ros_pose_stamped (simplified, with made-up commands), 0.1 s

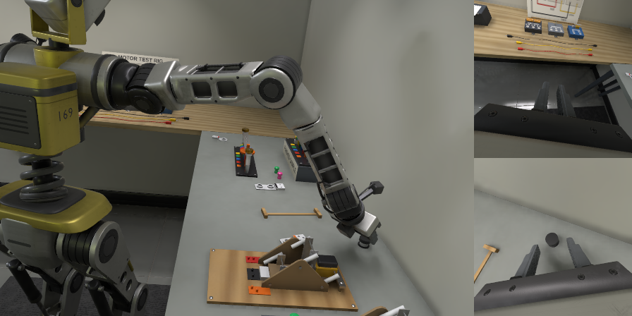R 148 -770 52, 56 -44 -71, -62 -79 0, 54. L 476 350 253, 79 3 -62, 3 -100 0, 17. Base. Camera -683 -571 535, 91 17 -37, 22 -97 10
right_pose: {position: {x: 0.1476, y: -0.7705, z: 0.0516}, orientation: {x: 0.873, y: -0.301, z: 0.362, w: 0.125}}
right_gripper: {position: 0.0536}
left_pose: {position: {x: 0.4764, y: 0.3499, z: 0.2533}, orientation: {x: -0.899, y: -0.016, z: -0.437, w: 0.007}}
left_gripper: {position: 0.0167}
base: {forward: 0.0000, left: 0.0000, turn_left: 0.000}

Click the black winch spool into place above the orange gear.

right_pose: {position: {x: 0.1634, y: -0.7794, z: 0.0387}, orientation: {x: 0.873, y: -0.301, z: 0.362, w: 0.125}}
right_gripper: {position: 0.0415}
